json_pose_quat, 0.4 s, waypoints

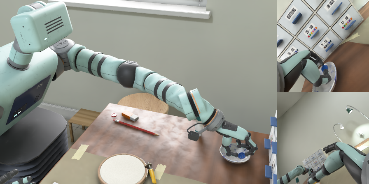R 450 -341 126, 43 90 9, 81 -43 41, 81, tips 13 -10 103, 18 89 104, 3 90 105. L 886 18 19, 35 1 -94, -94 -2 -35, 9, tips 16 -24 91, 15 -53 92, 5 -38 53. Camera 829 -667 571, -30 82 -49, 94 35 0
{"right": {"position": [0.450, -0.341, 0.126], "rotation": [0.253, -0.481, -0.472, -0.694], "gripper": 0.081, "thumb": [0.013, -0.010, 0.103], "index": [0.018, 0.089, 0.104], "middle": [0.003, 0.090, 0.105]}, "left": {"position": [0.886, 0.018, 0.019], "rotation": [0.128, -0.702, 0.690, -0.124], "gripper": 0.009, "thumb": [0.016, -0.024, 0.091], "index": [0.015, -0.053, 0.092], "middle": [0.005, -0.038, 0.053]}}

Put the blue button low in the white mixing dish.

{"left": {"position": [0.886, 0.018, 0.018], "rotation": [0.128, -0.702, 0.690, -0.123], "gripper": 0.012, "thumb": [0.016, -0.022, 0.091], "index": [0.015, -0.055, 0.092]}}
